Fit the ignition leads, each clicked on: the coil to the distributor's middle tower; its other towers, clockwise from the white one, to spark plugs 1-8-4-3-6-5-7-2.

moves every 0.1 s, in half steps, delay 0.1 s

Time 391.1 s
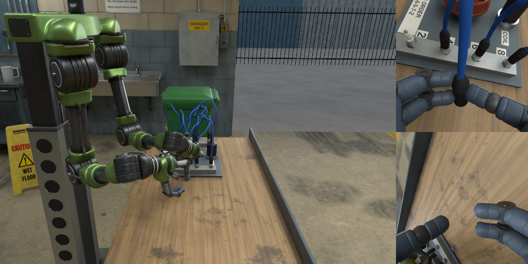C522 R494640474557575533447565446026t500478629i512521630m488521630e395642503 L493659567501569572600492506009t500511626i512485631m488486631e421638586

L368442571552524508500
L368452564546504509500
L402496566533494508500t500485493
L444546568
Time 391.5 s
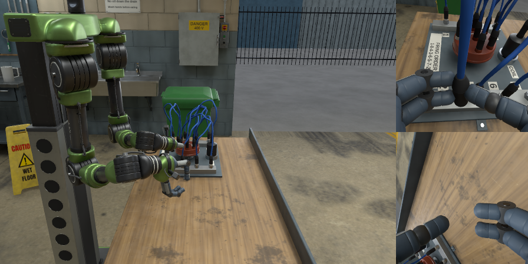C522 R494640475557575533447565446026t500478629i512521630m488521630e395642503 L471649579510546588599497490009t500511626i512485631m488486631e405642602

L479570558
L493566542504498502500
L497540521501498502500
L498520508
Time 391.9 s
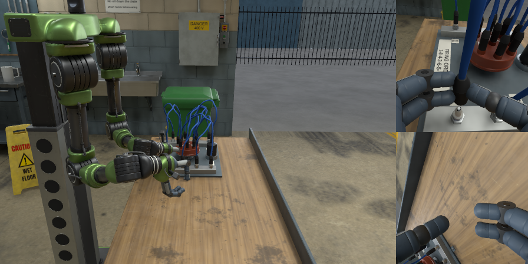C522 R494640475557575533447565446026t500478629i512521630m488521630e396642503 L467659588508541591600500492010t500512628i512486630m488486631e399642611

hold
L498500501
hold
L498500501
L500506500497500502500
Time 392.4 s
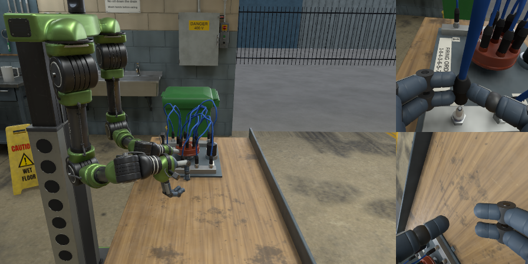C522 R494640474557575533447565446026t500478629i512521630m488521630e395642503 L467661589507541591600500492010t500513628i512486630m488486631e399642612

L499512498494500506500
L501516497493500507500
L499520498494500506500t500483490m500520484
L499520498495500503500
